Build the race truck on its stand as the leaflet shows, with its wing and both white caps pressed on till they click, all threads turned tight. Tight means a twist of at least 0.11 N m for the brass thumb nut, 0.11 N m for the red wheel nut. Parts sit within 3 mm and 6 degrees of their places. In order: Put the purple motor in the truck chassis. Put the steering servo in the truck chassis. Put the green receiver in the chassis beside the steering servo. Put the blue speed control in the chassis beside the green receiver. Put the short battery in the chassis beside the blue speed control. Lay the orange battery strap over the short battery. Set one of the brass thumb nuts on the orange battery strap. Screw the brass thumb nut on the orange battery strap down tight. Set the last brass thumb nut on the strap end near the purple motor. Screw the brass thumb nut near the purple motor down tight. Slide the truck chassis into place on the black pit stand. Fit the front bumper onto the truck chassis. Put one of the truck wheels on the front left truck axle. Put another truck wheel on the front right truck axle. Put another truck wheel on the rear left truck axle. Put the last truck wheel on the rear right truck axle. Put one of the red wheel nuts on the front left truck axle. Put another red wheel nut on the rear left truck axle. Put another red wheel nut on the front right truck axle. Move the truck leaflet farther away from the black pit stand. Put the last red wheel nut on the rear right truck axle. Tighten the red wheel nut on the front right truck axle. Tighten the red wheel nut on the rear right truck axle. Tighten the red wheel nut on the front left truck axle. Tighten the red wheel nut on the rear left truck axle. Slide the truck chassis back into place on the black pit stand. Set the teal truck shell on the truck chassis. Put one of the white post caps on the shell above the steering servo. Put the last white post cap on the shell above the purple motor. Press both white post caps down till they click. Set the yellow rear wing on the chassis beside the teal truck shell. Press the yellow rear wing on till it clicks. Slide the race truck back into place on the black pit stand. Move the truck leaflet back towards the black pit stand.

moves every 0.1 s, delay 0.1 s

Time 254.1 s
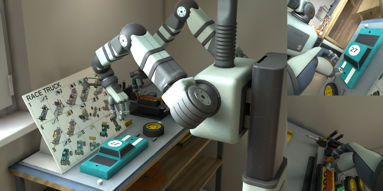C520 R491662712500600500455500589025t515519605i520556605m505558606r492534555e541560663 L475652620501600501427500568024t513479604i520443606m505443606r491466555e493569585

R501501500500467500500t497503499i501504501
R501501500499455501500i501504501
R501501500499448500500
R500500500500446500500
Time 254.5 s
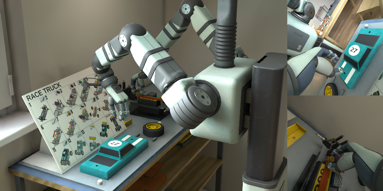C520 R491662712500600500418500557023t513522604i520558606m505557605r492534555e551560674 L475652620501600501427500568024t513479604i520443606m505443606r491466555e493569585

R500500499501450501500m501501500
R500500499500458501500i499498500
R501500499500471501500t499499501i499498499m501504501
R501500499500486500500
